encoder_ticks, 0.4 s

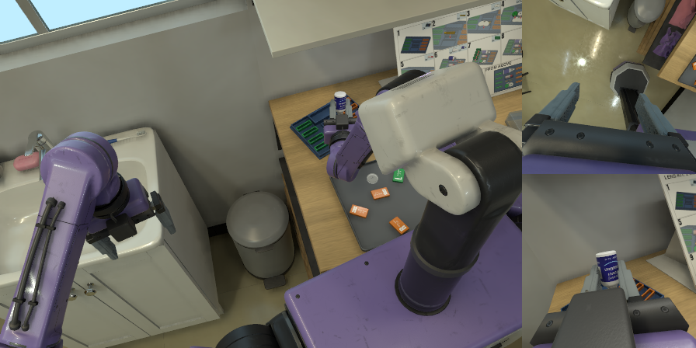R joints 108 -12 8 90 -111 -92 -167, 656 -223 928, 89 -45 -3, -45 -89 0, 31. L joints 159 80 60 120 9 -158 -67, 340 341 1205, 0 0 -100, 0 -100 0, 94. Torso joints 768. Base. Camera -71 197 1827, 56 -12 -82, -39 -91 -14
3277,1911,2139,3068,790,998,144,31,3852,2955,2732,3412,2152,248,1288,94,768,0,0,2048

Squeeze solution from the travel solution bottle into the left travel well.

3277,1911,2139,3068,790,998,144,1,3852,2955,2732,3412,2152,248,1289,94,768,0,0,2048
